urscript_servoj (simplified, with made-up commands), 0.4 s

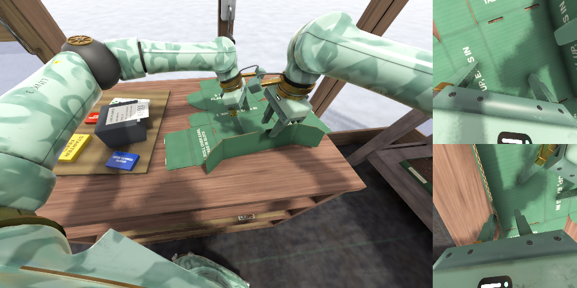R joints 115 15 -87 89 127 -108 -18, 565 -8 73, 5 10 -99, 80 59 10, 40. L joints 113 29 -99 80 131 -75 -20, 637 80 18, 3 -42 -91, -100 -6 0, 109. Torso joints 132. Base. Camera 236 27 373, 56 22 -79, 37 -93 0
right: servoj([2.0001, 0.2661, -1.5098, 1.5576, 2.2248, -1.8781, -0.3176])
right: rq_move(162)
left: servoj([1.9717, 0.5109, -1.7221, 1.3969, 2.2863, -1.3124, -0.3478])
left: rq_move(3)
set_torso([0.132])
set_base([0.000, 0.000, 0.0000])

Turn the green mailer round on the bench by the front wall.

right: servoj([2.0119, 0.3155, -1.5596, 1.6771, 2.2523, -1.8944, -0.2431])
left: servoj([1.9579, 0.5068, -1.7295, 1.3968, 2.2546, -1.2940, -0.3576])
left: rq_move(0)
